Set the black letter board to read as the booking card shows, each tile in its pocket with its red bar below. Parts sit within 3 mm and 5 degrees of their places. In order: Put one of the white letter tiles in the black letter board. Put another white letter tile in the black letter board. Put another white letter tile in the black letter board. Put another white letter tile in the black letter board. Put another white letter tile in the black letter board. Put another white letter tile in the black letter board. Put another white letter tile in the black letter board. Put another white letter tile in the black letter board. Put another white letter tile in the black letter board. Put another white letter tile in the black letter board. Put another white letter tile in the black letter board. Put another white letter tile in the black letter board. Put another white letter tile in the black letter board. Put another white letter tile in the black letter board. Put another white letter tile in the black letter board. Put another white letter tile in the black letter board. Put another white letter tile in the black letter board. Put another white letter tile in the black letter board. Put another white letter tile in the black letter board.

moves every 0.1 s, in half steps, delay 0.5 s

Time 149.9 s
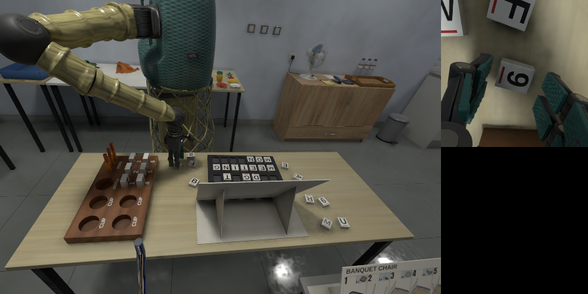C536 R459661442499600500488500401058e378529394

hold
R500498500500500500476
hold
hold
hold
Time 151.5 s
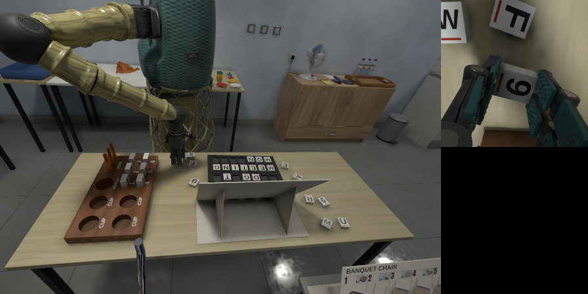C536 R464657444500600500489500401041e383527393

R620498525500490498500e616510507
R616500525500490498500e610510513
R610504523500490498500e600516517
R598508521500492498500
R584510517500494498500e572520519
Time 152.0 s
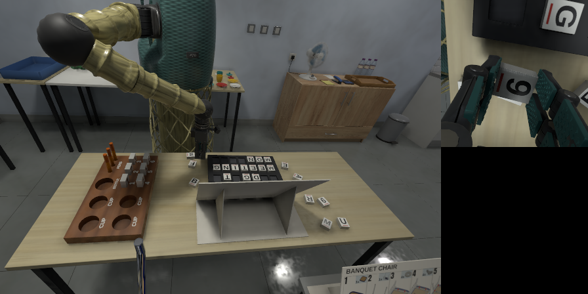C536 R491653449499600500497500400041e409527390

R568514515500494498500e560522519
R552522511e548524517
R528528506500498500500e528526510
R510524500e510518504
R500514500e502514502
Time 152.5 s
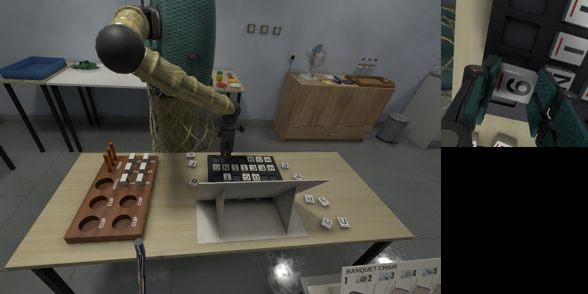C536 R523654455499600500506500400041e442531395

R500504500e500504500
hold
hold
R500504500
R500508502
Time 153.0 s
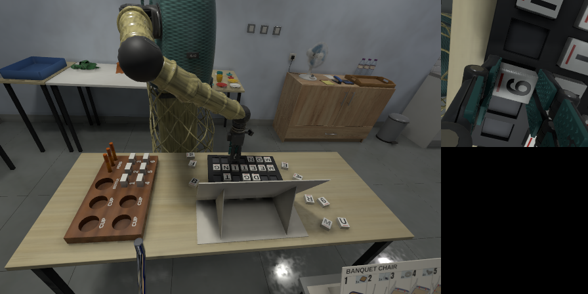C536 R530660457499600500508500400041e449536398

R500512502
R500512500
R500512500
R500512500
hold
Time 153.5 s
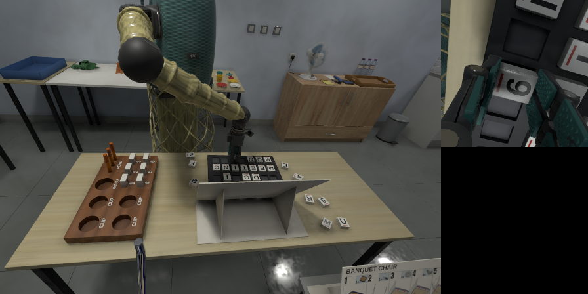C536 R530661457499600500508500400041e449536398

hold
R500502500500500500511
hold
hold
hold
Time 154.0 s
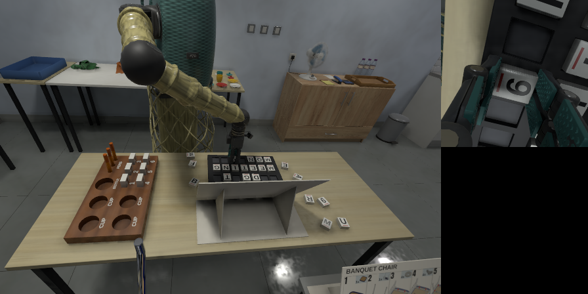C536 R530664457499600500508500400041e450538398

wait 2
R500480500e492488496
R494460494500502500500e482474492
R476452474500510500500e456468484
R457458454500518500500e436466479
R439468429500526500500
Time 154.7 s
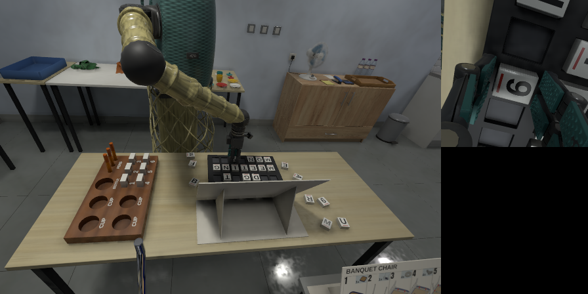C536 R530664457499600500508500400052e450538398

R427478417500532500500e394472475
R421486411500536500500e384486479
R423492413500534500500e388492485
R431496421500530502500
R441498433500526502500e420488495
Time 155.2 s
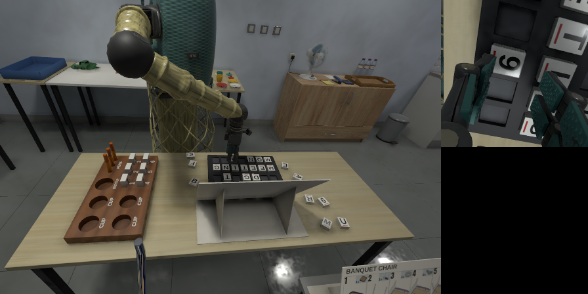C536 R525655451499600500501500400052e441532395

R453498443500522502500e434494499
R459498452500518500500e448496497
R468498464498514500500e462498502
R480496474498510500500
R490502490500506502500
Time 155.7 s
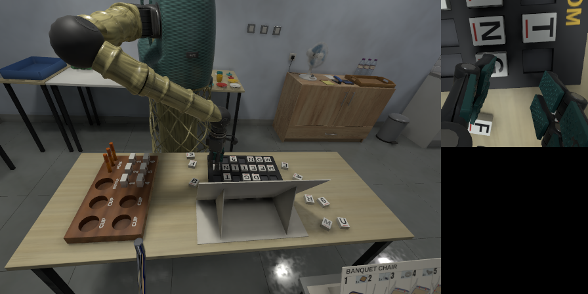C536 R505652429500600500471500404052e413527391

hold
hold
hold
hold
B500500505
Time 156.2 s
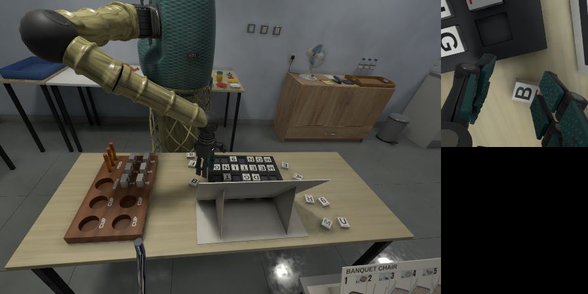C536 R495651417500600500456500410052e399525391

B500500515
B500500526
B500500536
R504500502 B500500545
B500500554
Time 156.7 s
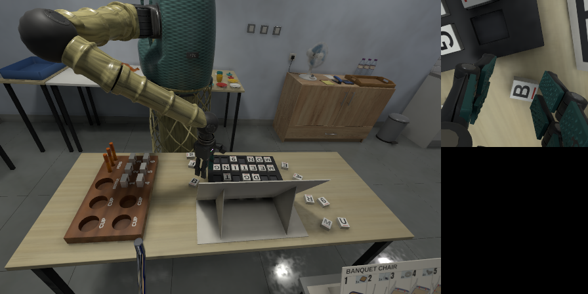C536 R494651417499600500455500411052e399525391

B500500562
R502500502 B500500568
B500500573
B500500577
B500500580
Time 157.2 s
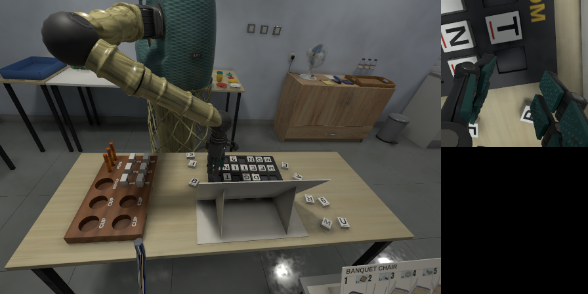C536 R509651422499600500465500406052e418525386

B500500580
B500500580
B500500578
B500500574
B500500569
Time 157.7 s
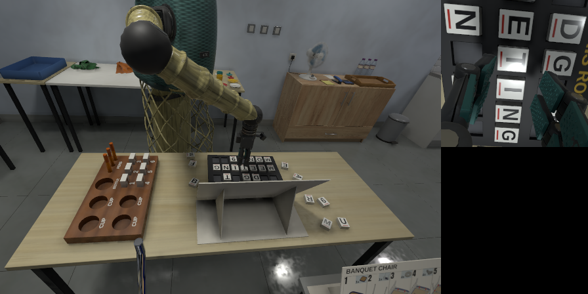C536 R546651446499600500493500400052e474525385

B500500563
B500500555
B500500547
B501500537
R498500498 B501500527
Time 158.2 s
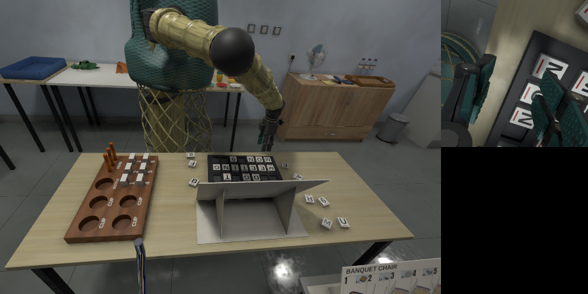C536 R573651475499600499519500402052e514525396

B500500517
R498500496
R498498498
hold
hold
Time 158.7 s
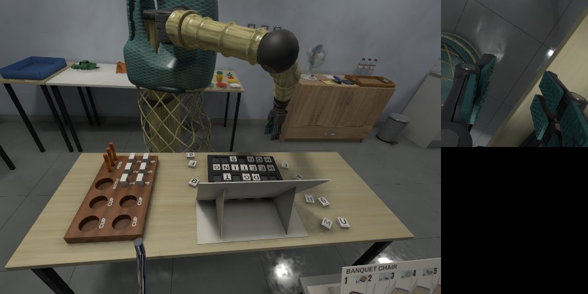C536 R587651500499600499538499408052e545525411

hold
hold
R500500498500502500506
R504500482500506500500
R508502464500514500500
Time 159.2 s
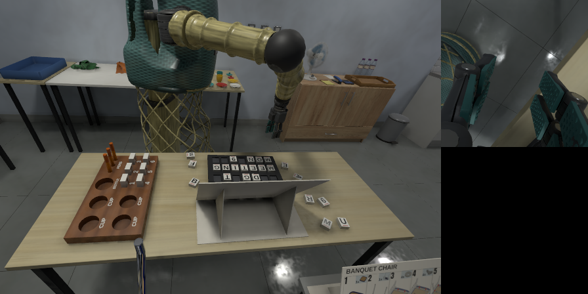C536 R589651504499600499541500409052e549525414

R513502444500522500500e468504468
R515504428500528500500e456504456
R519506410500534500500e451504453
R523506398500538500500e447500451
R523508396500540500500e445502453
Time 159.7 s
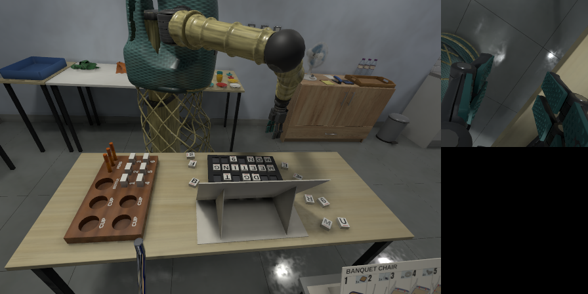C536 R589651502499600499539500408058e548525413

R523508400500538498500e450504459
R517516412500534500500e458514468
R517514424500530500500e472506476
R513524442498522500500e482510486
R512524456498516498500e490514494
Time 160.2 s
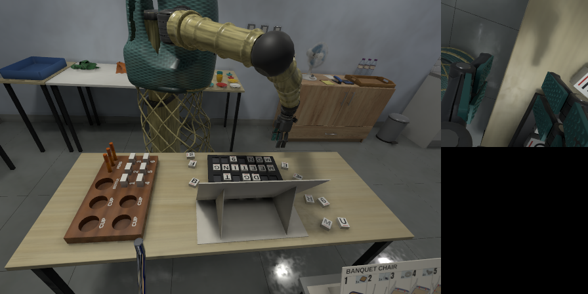C536 R594652478499600500508500400058e534525400

R506526472498512498500e494514496
R504522484e502514502
R500512496500502500500
R500504502
hold
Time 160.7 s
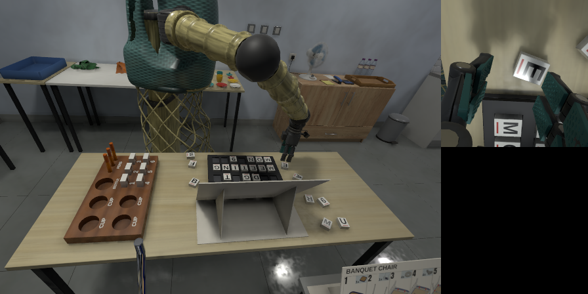C536 R598657459499600500483500402058e527528394

hold
hold
hold
hold
R500498502
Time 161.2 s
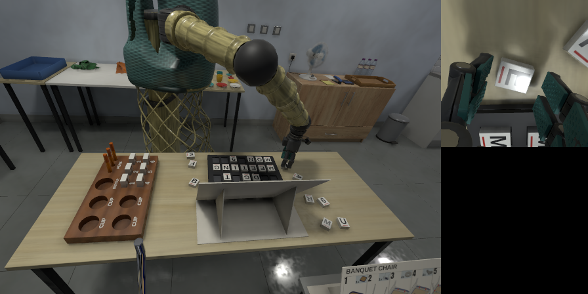C536 R599662454499600500477500403058e526530394

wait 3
R500514500
R502526500500498500500
R502528502
R502520502
R498510502
hold
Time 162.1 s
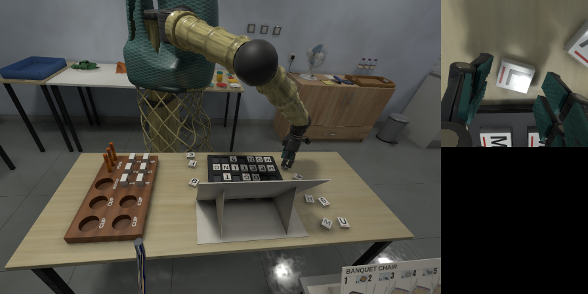C536 R599662455499600500477500403058e526530394

hold
R500500500500500500476
hold
hold
hold
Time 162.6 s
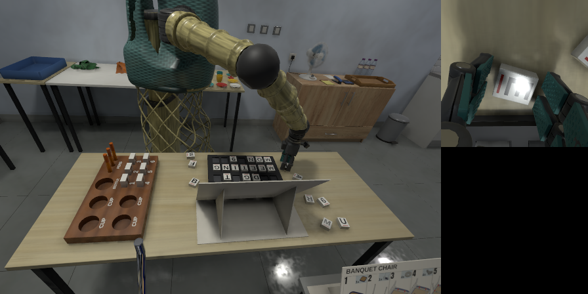C536 R599667455499600500478500403058e528533395

hold
hold
R500480502500500500490e492494494
R496460500e484480488
R476446490500498500500e468470478
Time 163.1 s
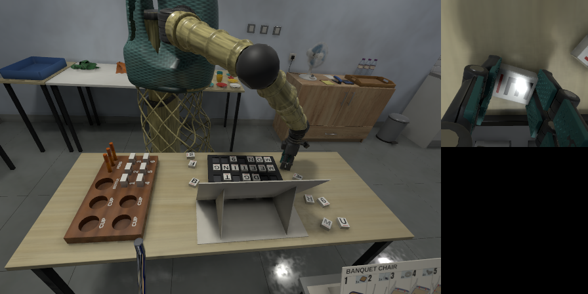C536 R599667455499600500478500403041e528533395

R452444477498494500500e446468463
R424456465500490500500
R402470455500486502500
R393484451500486502500e395488449
R391492449500486502500e385498451
R387498447500486502500e380502457
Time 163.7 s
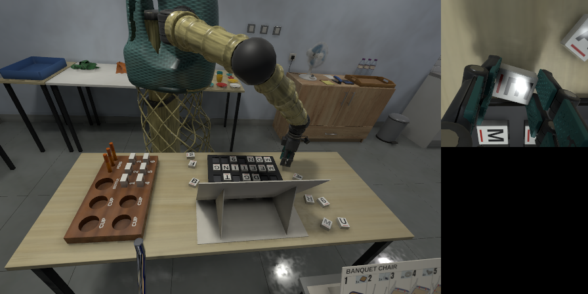C536 R596659453500600500479499402041e524529393

R387500447500484502500e376502463
R391502449500486502500e374504469
R395506453500486502500e376510477
R408508459500488502500e386510483
R420512463500490502500e398516491
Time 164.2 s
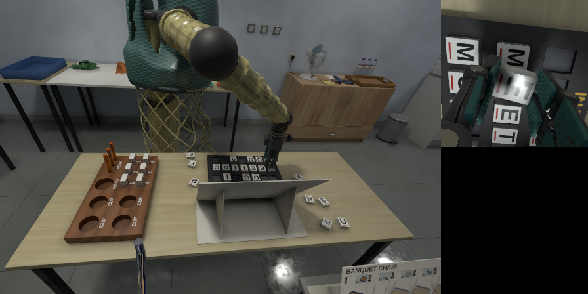C536 R569653441500600499491499400041e498524380

R436518469498492502500
R450522477498494500500
R472526488500496500500
R490526496
R500516502
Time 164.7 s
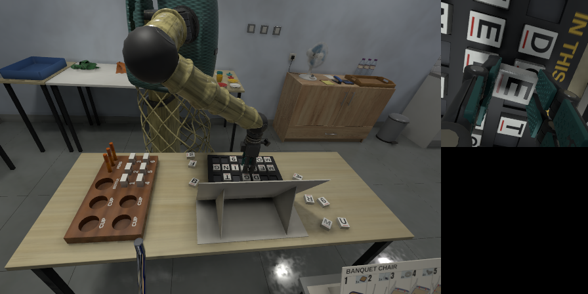C536 R541654428499600500504500400041e464526372

R500504502
hold
hold
R500504500
R502508500
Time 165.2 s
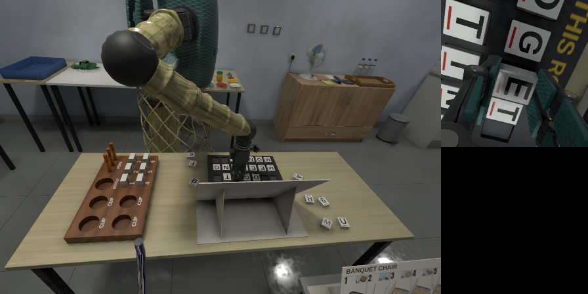C536 R532660424499600500508500400041e453529372

R500510502
R500510502
R500512502
R500512500
hold
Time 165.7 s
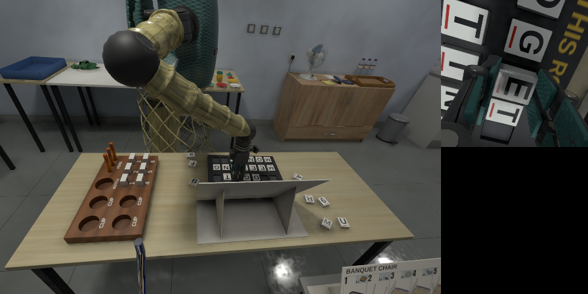C536 R532661423499600500508500400041e453529372

hold
R500500502500498500511
hold
R500500502500500500500
hold
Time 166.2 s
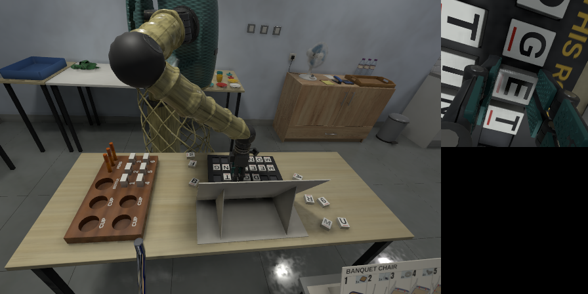C536 R532664423499600500508500400041e456529372

hold
hold
R502480502
R506460502500504500500
R520454504500514500500
R540460506500526500506
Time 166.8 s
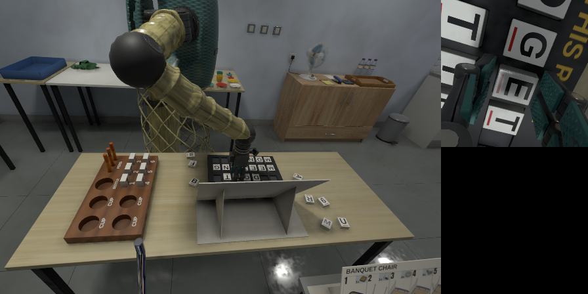C536 R532664424499600500508500400052e457529372

R562474509500540502500e552492501
R580488511500552502500
R592496509500564502500
R600498505500572500500
R604498501500576500500e590498515
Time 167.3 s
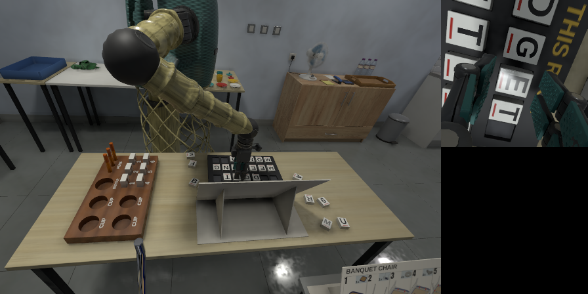C536 R536655424499600500498500400053e455527372

R602498495500576500500e584506519
R598500489500574500500e576502519
R598500485500576500500e572504521
R596498481498576500500e566508521
R592498475498574500500e558508521
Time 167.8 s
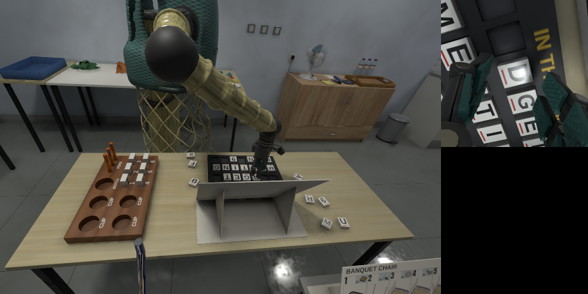C536 R559654425498600500447499415058e475525373

R586498465498576498500e552508519
R584498459498576498500e548506519
R580498455500576498500e548508521
R581498451498576500500
R579498443498574500500
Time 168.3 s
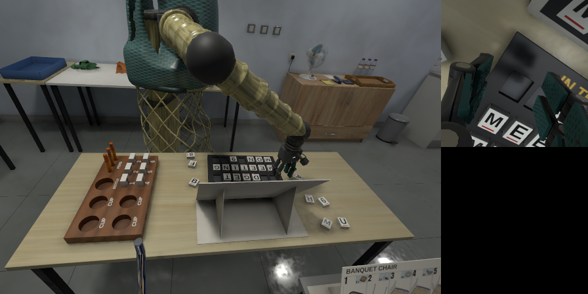C536 R585654421497600501404498470058e496527379

R577498437498574498500
R571498431498576498500e540522522
R569498427498576500500e538526524
R565502421498576500500e544528528
R563502419496574500500e548528533
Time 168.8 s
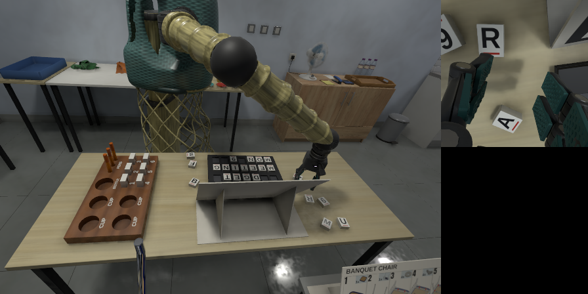C536 R608654409498600501409497541058e511529385

R555500419496566500500e542528532
R545504426496558498500
R533516438496546498500
R525528454498534500500
R516532474498520500500
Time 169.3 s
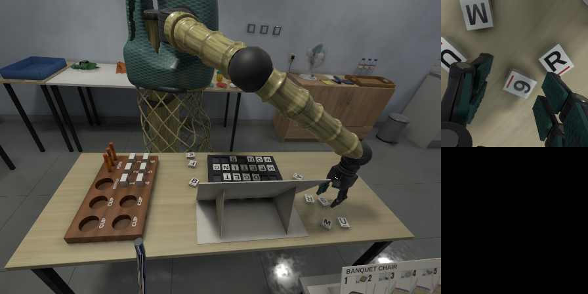C536 R627655389498600502458498591058e523534392

R506528488
R498516496
R498504500498500498500
hold
hold
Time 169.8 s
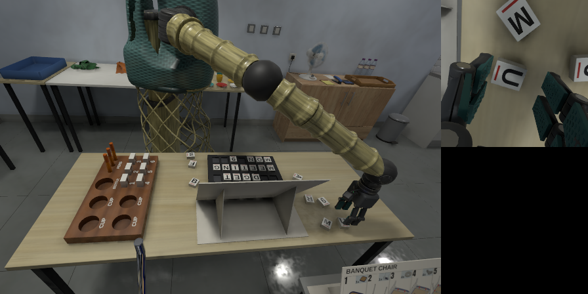C536 R637659372498600501502499600058e535544402

R500512500
R500522500
R500526502
R500520502
R500510502
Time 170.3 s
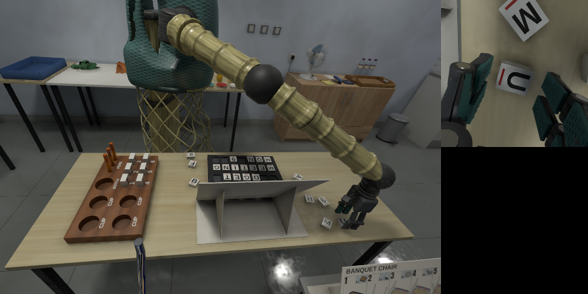C536 R637662371499600500504500600058e537547404

hold
hold
R498500500500500500476
hold
hold
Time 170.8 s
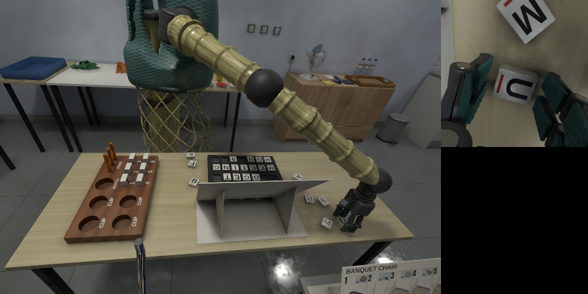C536 R637668371499600500503500600058e538551406

hold
R500498502
hold
R500498502498498500490
hold
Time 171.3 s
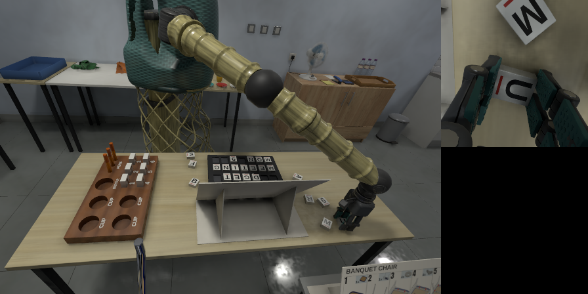C536 R637668371499600500503500600041e538551406

R500498502500500500500
hold
hold
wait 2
R500476500
R498454502500498500500e488470480
